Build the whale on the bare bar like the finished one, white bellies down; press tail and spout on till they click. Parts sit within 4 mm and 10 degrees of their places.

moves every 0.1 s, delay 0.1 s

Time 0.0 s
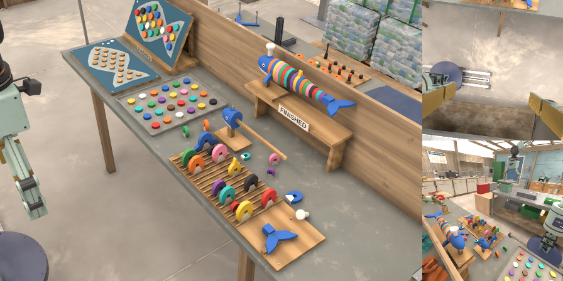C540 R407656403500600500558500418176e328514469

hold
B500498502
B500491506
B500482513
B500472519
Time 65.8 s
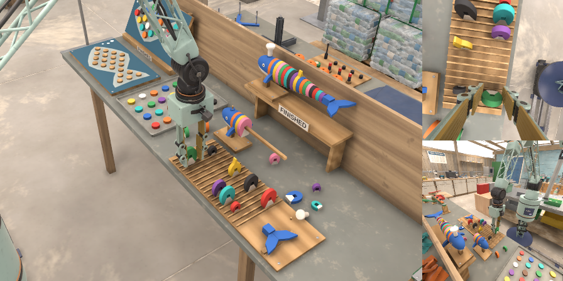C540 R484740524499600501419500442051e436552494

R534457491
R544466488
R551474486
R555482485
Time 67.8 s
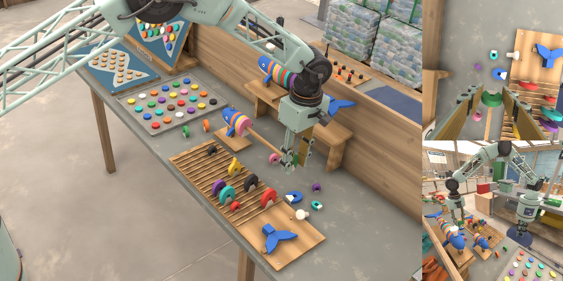C540 R564730502500600500419500442051e469582473

hold
hold
R495501507501500501500
R491502513501500502500
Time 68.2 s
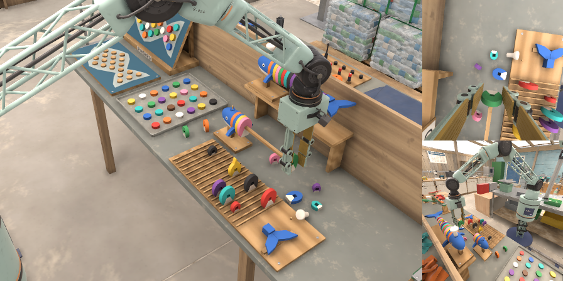C540 R564730502500600500419500442051e469582473

R488502516
R488501517
R483500523
R480500528
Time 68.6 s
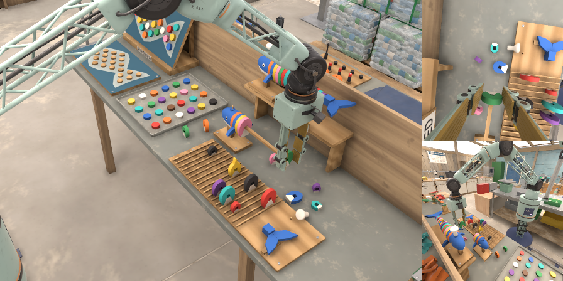C540 R560730508499600501419499442051e467581476

R477500532
R476500534
R476500534
R476500534
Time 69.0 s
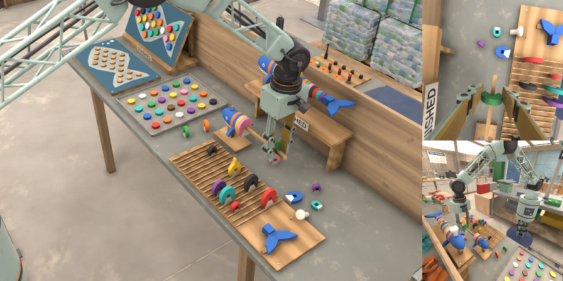C540 R551730520499600500419499442052e462578484

R476500534
R475500534
R475500534
R476500532
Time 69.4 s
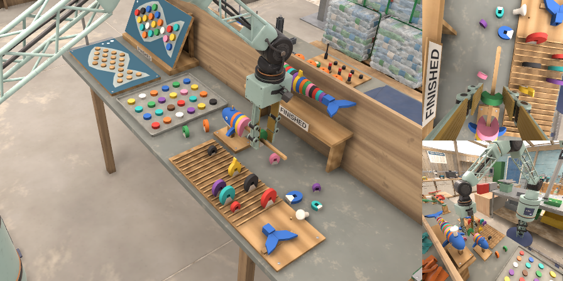C540 R541730534499600500419499442053e457575492

R480500528
R486499521
R493499511
hold
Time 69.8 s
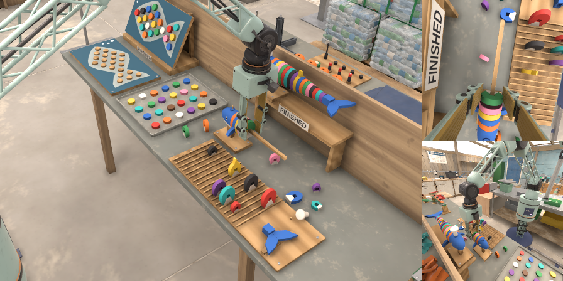C540 R533730546499600500419499442053e452574499

R499500501
hold
R499500501501500500521
R499499501
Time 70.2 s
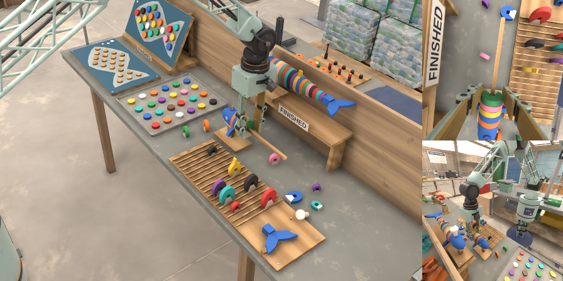C540 R532730546499600500419499442053e452574500

hold
R501498499
R501497498
R502487492
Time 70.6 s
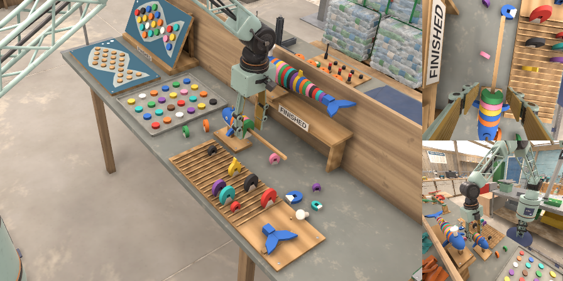C540 R532730547499600501419500442074e452573499

R504478482
R507478465
R510487451
R511497444
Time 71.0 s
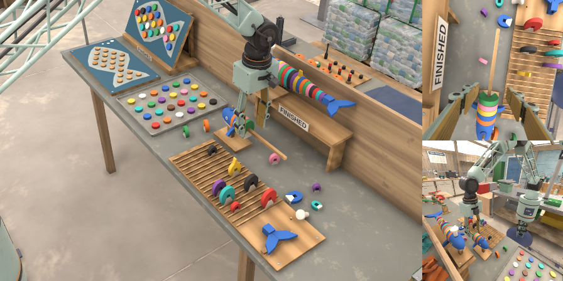C540 R533723539499600501419500442074e451568494

R511502443
R511504443499500500500
R512504443
R512504443
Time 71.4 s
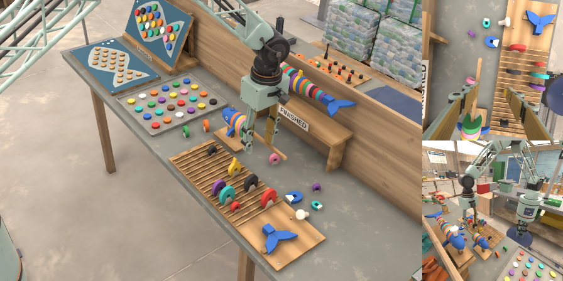C540 R538723516499600502419500441074e454564480

R511506444
R511507443498500499500
R510509445
R509514456
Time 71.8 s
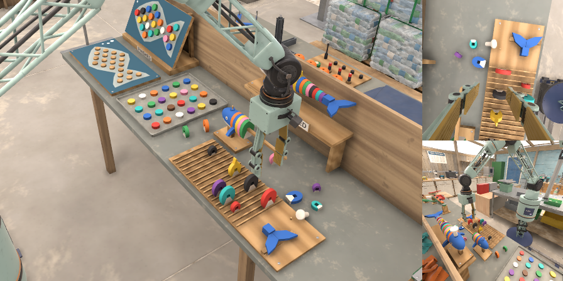C540 R543725493499600502419501441074e458563467

R507516468
R503511484
R501504494
hold
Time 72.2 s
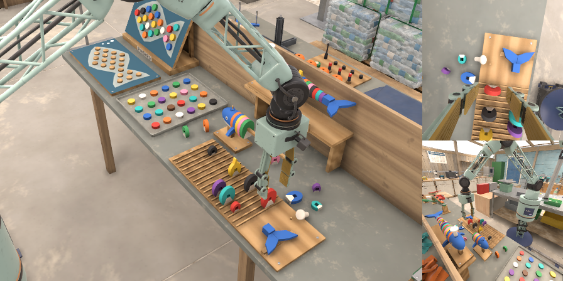C540 R546731478499600501419500441074e461565459

R500500501
R500502501
R500514501
R500529501
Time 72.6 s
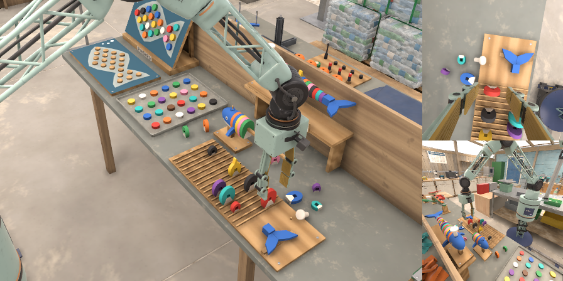C540 R546731478500600500419500441074e461565459

R500536501
R500531500
R500517500
R500506500
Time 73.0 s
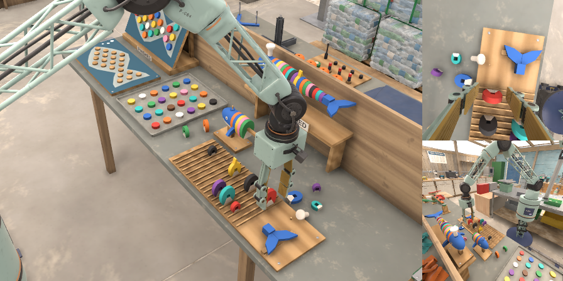C540 R546743478499600500419500441074e466573461

hold
hold
R500500500499500500460
R499500500499500500460
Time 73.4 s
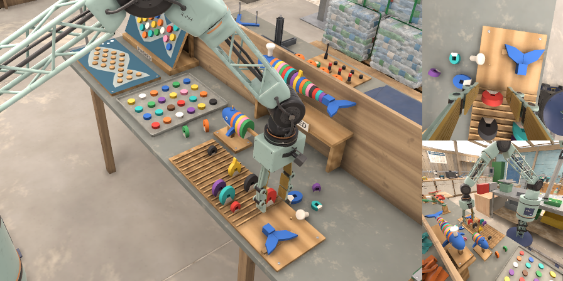C540 R546744479500600500419500441074e467574461

R500500500500500500460
hold
R500500500500500500460
R500500500500500500490
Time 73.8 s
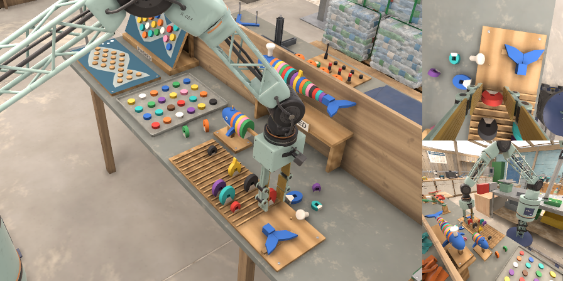C540 R546744478500600500419500441053e467574461

R500500500500500500490
R500500500500500500490
R500499501500500500490
R504490506500500500490
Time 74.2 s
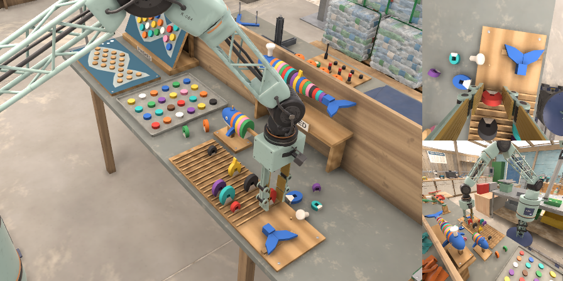C540 R546744478500600500419500441050e467574461

R510480512
R519475524
R526479533
R530484539
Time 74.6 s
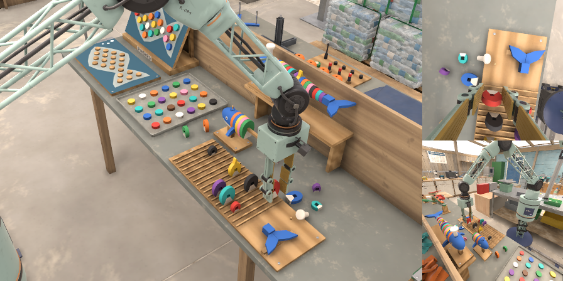C540 R550737483500600500419500441049e465573463

R530485539
R526488533
R520491526
R511496514
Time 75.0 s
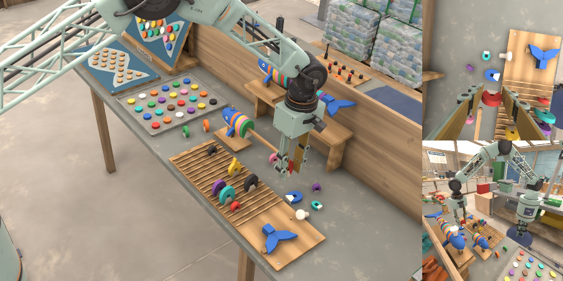C540 R561731498499600498419498441049e468580472

hold
R501500500
hold
R499500501
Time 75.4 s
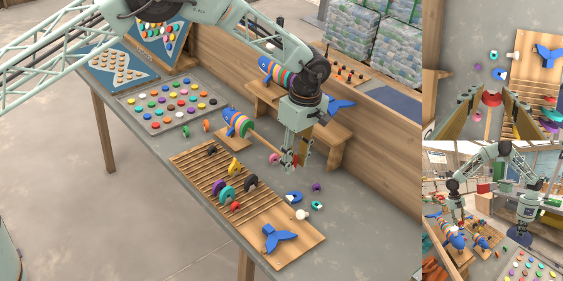C540 R564730502500600499419500441049e469582473

R496501506501501501500
R492501511502501502500
R489500514
R488500516501500501500
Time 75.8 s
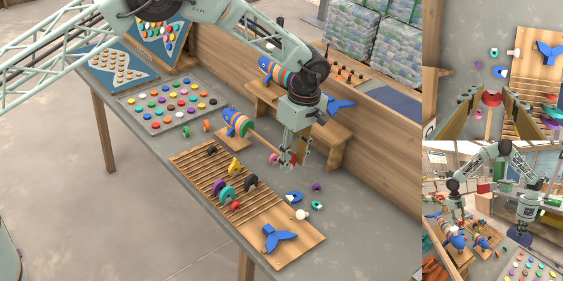C540 R562730504499600501418500442049e468582474

R485500521
R482500525
R479500529500500501500
R478500532
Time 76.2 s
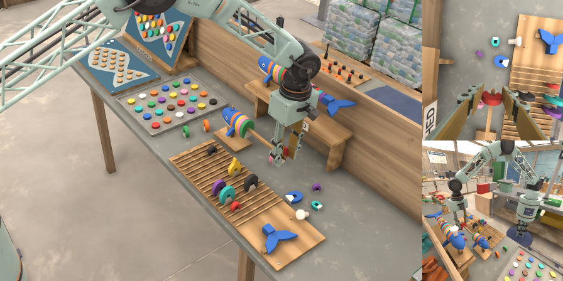C540 R556730512499600502418500442050e465579478

R477500533
R477499532
R477500532
R476500533
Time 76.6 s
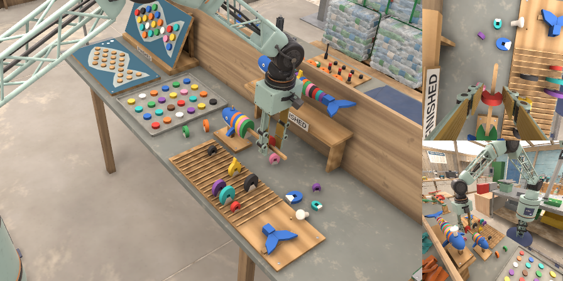C540 R547730525499600501418500442051e460576486

R477500533
R478500531
R482500525
R486500519
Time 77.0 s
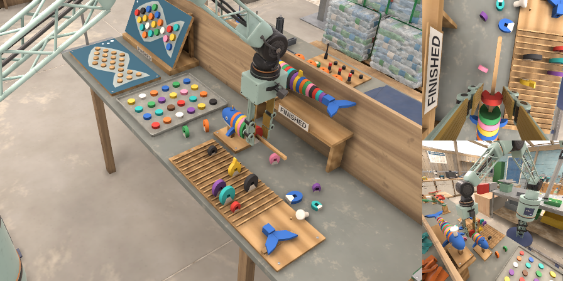C540 R538730539498600501418499442052e455574494

R493499510
hold
hold
R500499501501500500521
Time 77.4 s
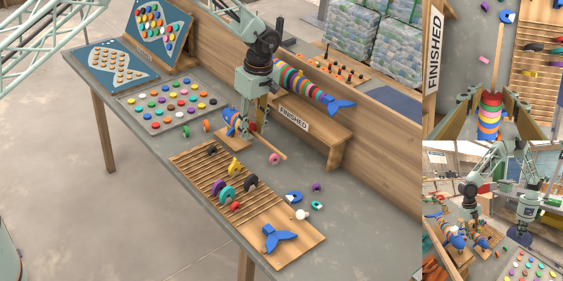C540 R534730543498600501418499442052e453574497

hold
R500498501
R500495501
R499484500
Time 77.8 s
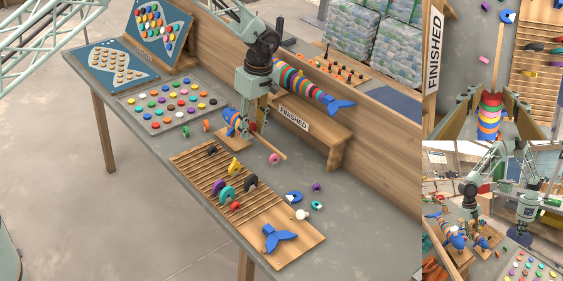C540 R534730543498600501419499442052e453574497

R498470496
R495462484500500500500
R491467471
R487479460
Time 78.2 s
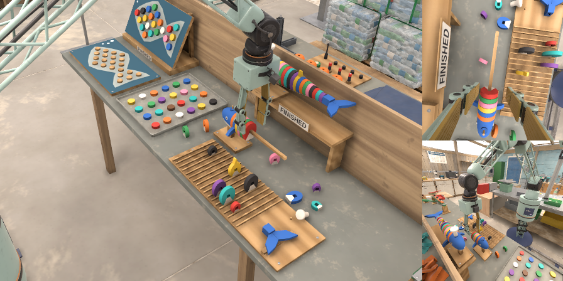C540 R533719540499600502419500442073e449567494

R485491453
R485506450499500501500
R484511450498500501500
R484512451
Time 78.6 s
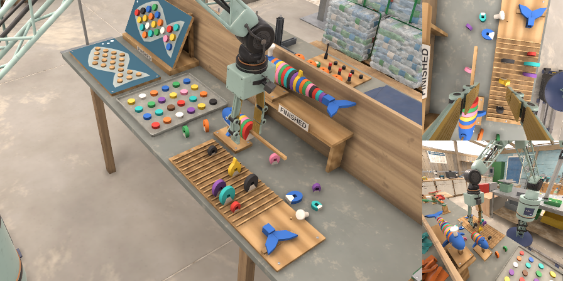C540 R527716521500600502419501442073e445555483

R485513451
R485513451498500500500
R484513451
R484515452
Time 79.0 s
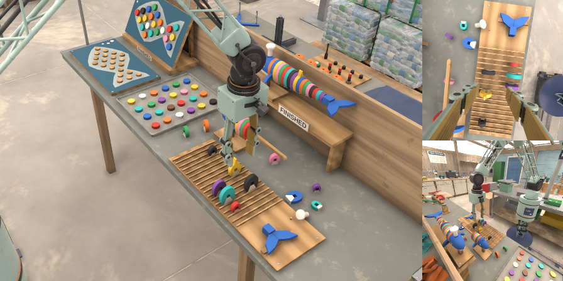C540 R520721500500600502419501442073e445551473

R486517454
R489519463
R492519475
R496513488
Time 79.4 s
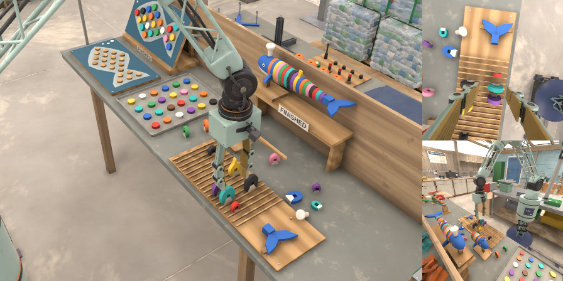C540 R515729483500600502419501442073e447549464

hold
R499500500498500500500
hold
R500500500
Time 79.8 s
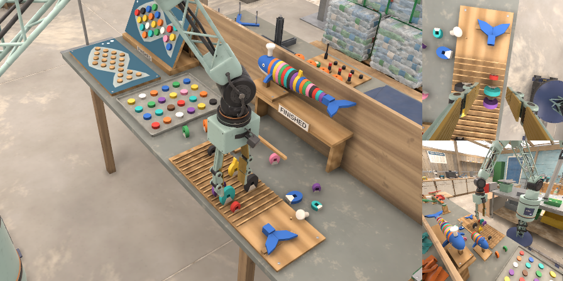C540 R514731481500600500419500442073e448550463

R500502500
R500515500
R500529500
R500535500
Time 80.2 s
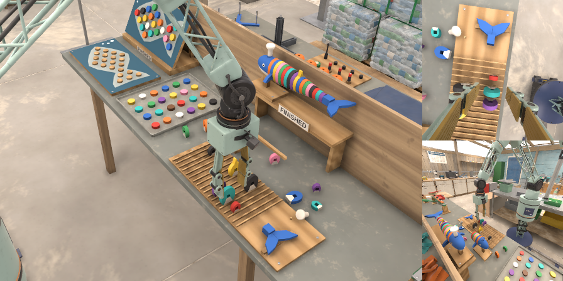C540 R514734481500600500419500442073e449551464

R500529500
R499517500
hold
hold
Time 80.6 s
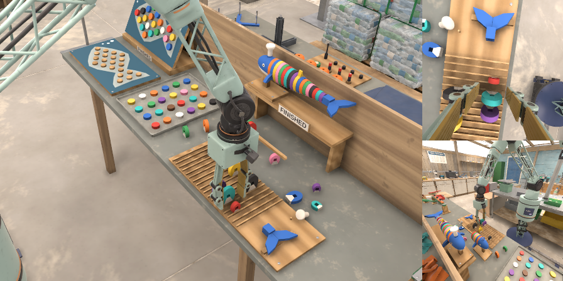C540 R514745481499600499419499442073e455559465

hold
R501500500500500500460
R500500500500500500460
R500500500500500500460
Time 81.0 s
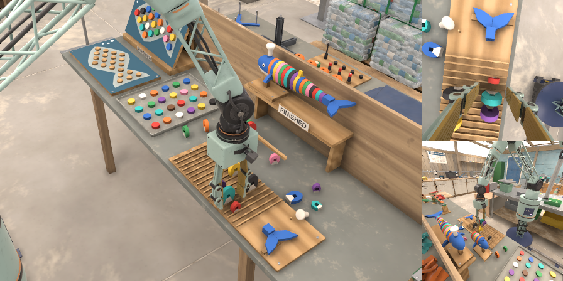C540 R514745481500600500419500442073e455559465

R500500500500500500460
R500500500500500500460
R500500500500500500490
R500498500500500500490
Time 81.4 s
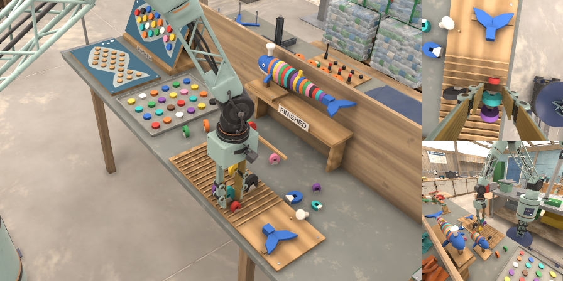C540 R514745481500600500419500442049e455559465

R502486501500500500490
R505472502500500500490
R516463507
R529464512
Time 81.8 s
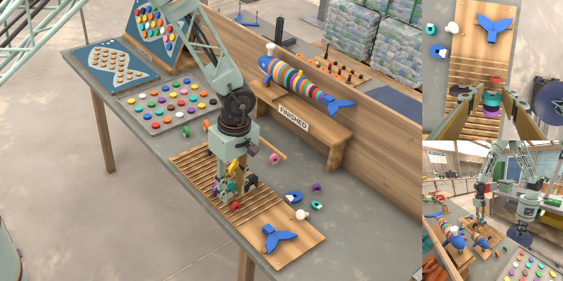C540 R515737482500600500419500442048e453556465

R540473517
R545480519
R548487520
R549490520
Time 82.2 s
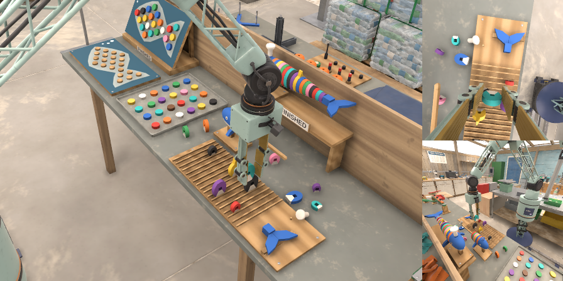C540 R531726489498600499419498442048e453556466

R550492520
R550495520
R550501520
R547508519
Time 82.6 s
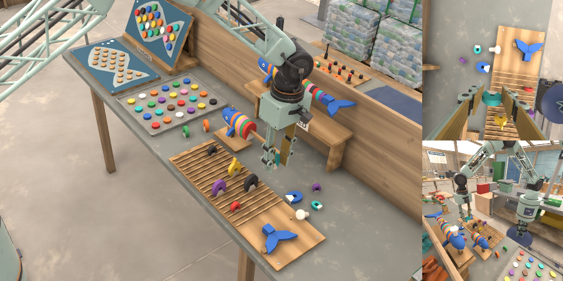C540 R551723497498600499419498442048e460567470

R535517514
R521522508
R510516504
hold
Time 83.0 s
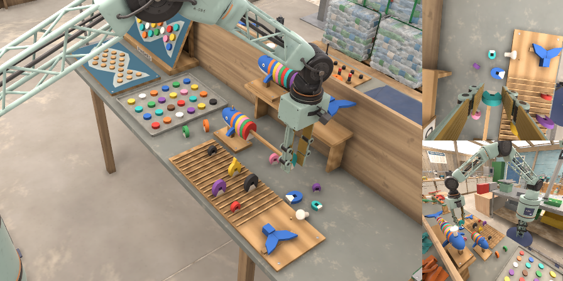C540 R564729502498600499419498442048e469582473

R500500500
R500500500501500499500
hold
hold
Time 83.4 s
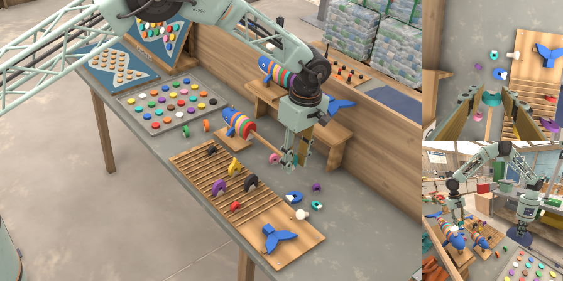C540 R564730502500600500419500442048e468582473

R495500505500500501500
R491501511499501502500
R489500515
R489500516
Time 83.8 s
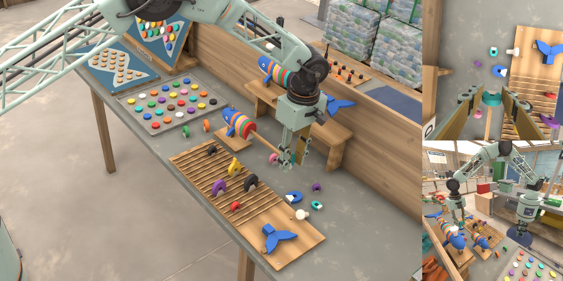C540 R562730505499600500418499443048e468582474

R487500519
R484500522
R481501526
R479500530
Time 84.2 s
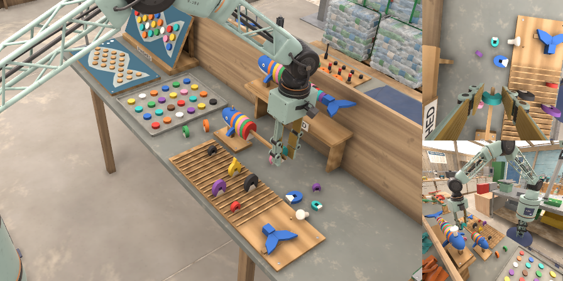C540 R556730513499600499418499443048e465580479

R478500531
R478500531
R478500530
R478500531
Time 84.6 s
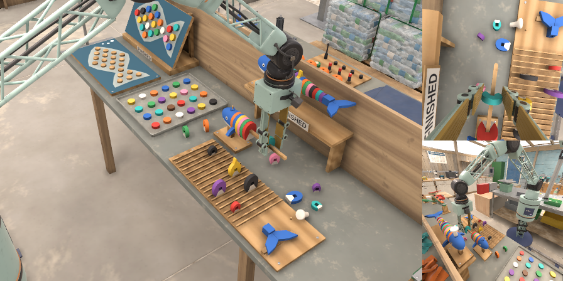C540 R547730526499600499418499443050e461577487

R478500531
R479500530
R483500524
R487500517
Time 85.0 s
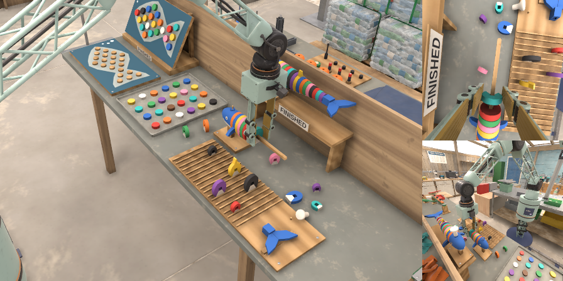C540 R538730538499600499418499443050e456575494

R493499509
hold
hold
R500499501501500500520
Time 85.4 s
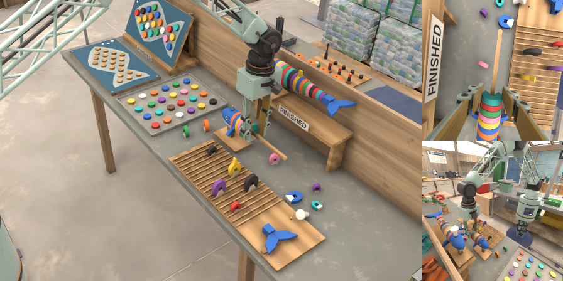C540 R536730541499600499418499443050e454574497

hold
R499498501
R500496500
R500485496
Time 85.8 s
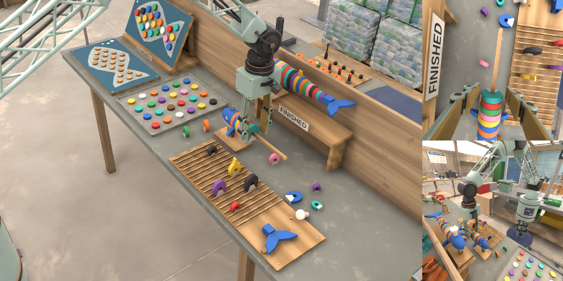C540 R536730541499600499418499442071e453574497

R500474491
R499470476
R498476461
R498488449500499501500
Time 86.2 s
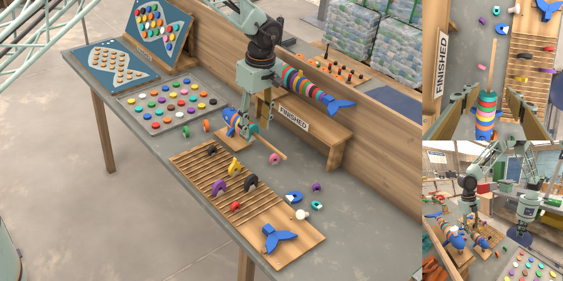C540 R535720535500600500418500442071e451567493

R497497446
R497506446
R497510447
R497516449499500500500
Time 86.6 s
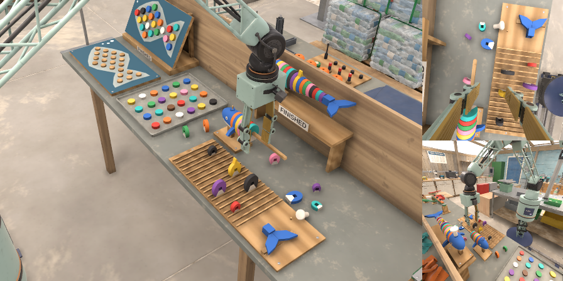C540 R534719513500600501419500442071e450559480

R498523454
R498526467
R499525481499500500500
R499517493
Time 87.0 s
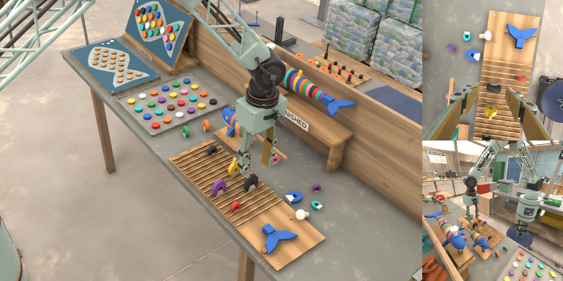C540 R534728496500600501419500442071e454559470

R500506498
hold
hold
R500515501
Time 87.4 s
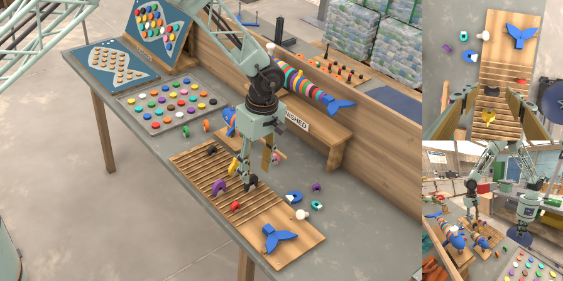C540 R533731495500600500419500442071e456562470

R500529501
R500537500
R499530500
R499516500
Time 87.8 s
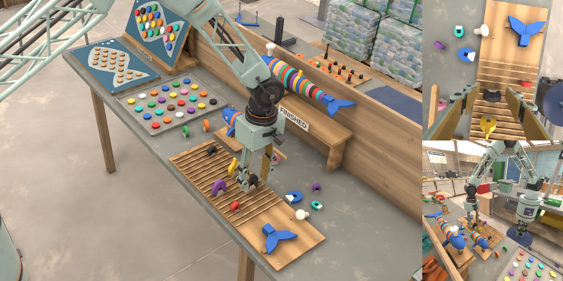C540 R533742495499600500419499442071e460567472

R500507500
hold
hold
R500500500500500500460
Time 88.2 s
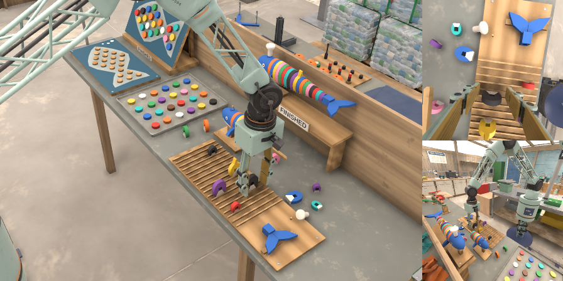C540 R533745495500600500419500442071e461570472

R500499500500500500460
R500500500500500500460
R500500500500500500460
R500500500500500500460
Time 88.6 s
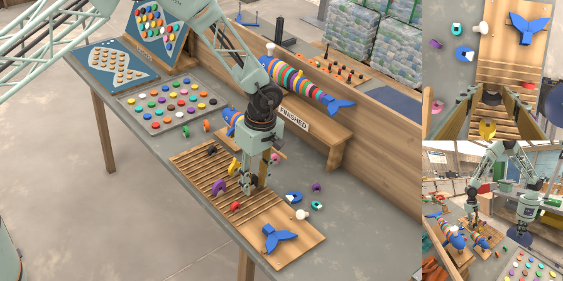C540 R533745495500600500419500442050e461570472

R500500500500500500490
R501497500500500500490
R504484501500500500490
R509468502500500500490
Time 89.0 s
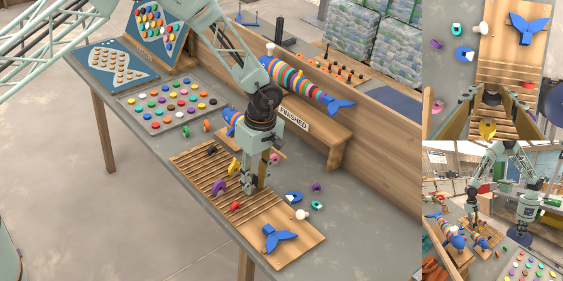C540 R534744495500600500419500442047e461570472

R521458505
R532458507
R542463509
R546468510
